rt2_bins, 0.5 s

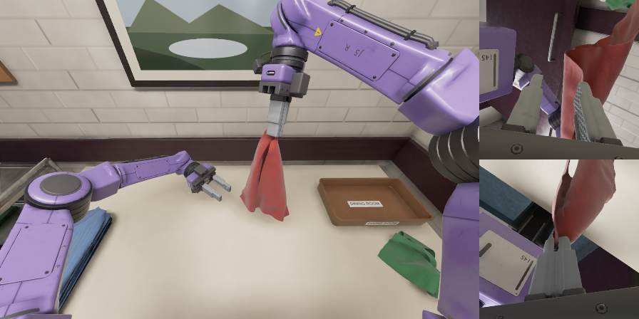R 455 -78 475, -38 12 -92, 61 -71 -34, 2. L 472 55 225, -60 -80 -6, 80 -60 0, 36. Base. Head 0 43. Camera 133 0 687, 73 0 -68, 0 -100 0

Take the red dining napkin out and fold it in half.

0 128 128 128 128 128 128 241 138 100 129 126 128 106 157 128 128 128 128 128
